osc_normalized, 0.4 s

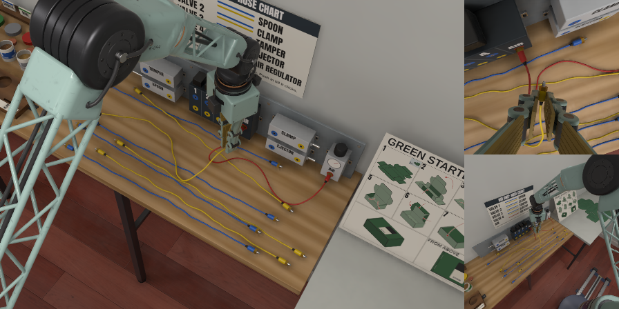R 815 -180 961, -1 -1 -100, -55 -83 2, 11. Base. Camera 33 -484 2098, 54 20 -82, 42 -91 5

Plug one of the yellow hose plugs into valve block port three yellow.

[0.229, 0.465, -0.126, -0.005, -0.013, 0.599, 1.00, 0.000, 0.000, 0.000]
